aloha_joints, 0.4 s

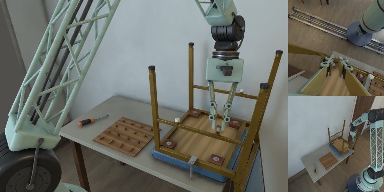R joints 70 30 110 -11 52 151, 206 -615 311, -20 13 -97, 54 84 0, 18. Torso joints 46. Base. Camera -447 -189 803, 87 -20 -44, -25 -97 -6
[1.215, 0.530, 1.916, -0.189, 0.900, 2.628, 0.10, 0.046, 0.000, 0.000, 0.000]

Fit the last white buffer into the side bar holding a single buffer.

[1.207, 0.547, 1.901, -0.183, 0.898, 2.633, 0.00, 0.046, 0.000, 0.000, 0.000]
